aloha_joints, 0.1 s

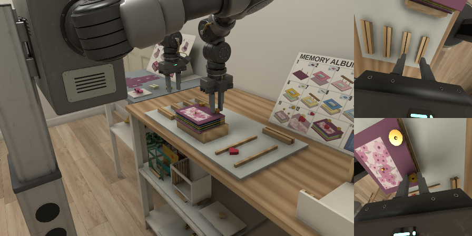R joints 101 7 -121 96 -60 8 -83, 506 -77 111, 0 0 -100, 99 -14 0, 22. L joints 99 24 -112 111 -70 1 86, 479 172 133, 0 0 -100, -100 -1 0, 36. Torso joints 786. Base. Camera -115 -812 512, 47 78 -41, 84 -54 -5
[1.728, 0.419, -1.949, 1.931, -1.223, 0.023, 1.497, 0.33, 1.762, 0.116, -2.103, 1.683, -1.043, 0.132, -1.446, 0.20, 0.786, 0.000, 0.000, 0.000]

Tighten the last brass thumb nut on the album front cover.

[1.729, 0.419, -1.949, 1.932, -1.224, 0.023, 1.498, 0.33, 1.716, 0.140, -2.024, 1.674, -1.125, 0.098, -0.948, 0.00, 0.786, 0.000, 0.000, -0.001]
